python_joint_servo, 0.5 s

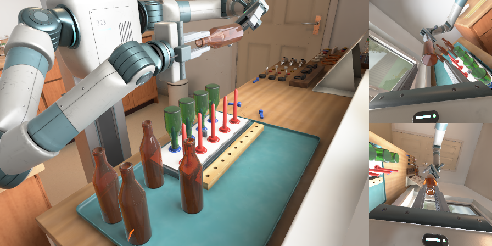R joints 48 42 -37 118 -57 45 -132, 525 -25 375, -1 100 0, 0 0 100, 26. L joints 89 74 -85 121 -28 35 -105, 530 179 367, 21 -95 -24, -76 -1 -64, 88. Torso joints 715. Base. Camera 909 -606 498, -55 69 -47, 80 60 -5
right.servo_j([0.846, 0.727, -0.644, 2.058, -0.992, 0.793, -2.310])
right.gripper.move(0.026)
left.servo_j([1.555, 1.299, -1.490, 2.108, -0.486, 0.618, -1.834])
left.gripper.move(0.088)
torso.move(0.715)
base.move(0.000, 0.000, 0.000)

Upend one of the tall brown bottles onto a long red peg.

right.servo_j([0.837, 0.723, -0.635, 2.058, -0.987, 0.792, -2.319])
right.gripper.move(0.000)
left.servo_j([1.612, 1.233, -1.551, 2.153, -0.539, 0.521, -1.761])
